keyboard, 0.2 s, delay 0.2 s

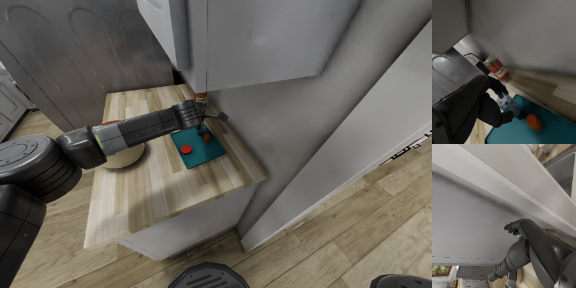R 142 -81 109, -80 2 61, 57 37 73, 96, tips 15 -12 123, 21 106 124, 4 106 125, -13 107 122, -28 104 102. L -48 384 494, 1 94 34, -2 34 -94, 37, tips 15 -20 124, 24 -72 126, 6 -72 125, -10 -40 66, -21 -39 59. Base. Camera 459, 4 72 69, 100 -6 0

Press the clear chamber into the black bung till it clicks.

L> r4 x16 thumb 1 -1 -1 index -1 1 -1 middle 0 2 0 ring 0 0 -1 little 1 0 -2
